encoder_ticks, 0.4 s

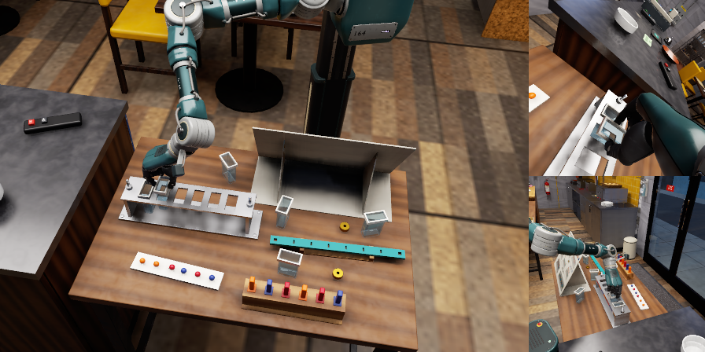R joints 49 86 -72 89 53 -84 119, 370 -617 128, -2 1 -100, -31 -95 0, 17, tips 15 24 124, 15 67 125, 7 45 63, -10 43 56, -22 42 51. Torso joints 794. Base. Camera 1212 -525 1099, -64 14 -75, 18 98 4
2605,3028,1229,3059,2656,1091,3407,17,15,24,124,15,67,125,7,45,63,-10,43,56,-22,42,51,794,0,0,2048

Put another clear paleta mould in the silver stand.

2582,3010,1216,3043,2644,1121,3431,2,15,36,121,17,56,122,7,45,63,-10,43,55,-21,42,51,794,0,0,2048
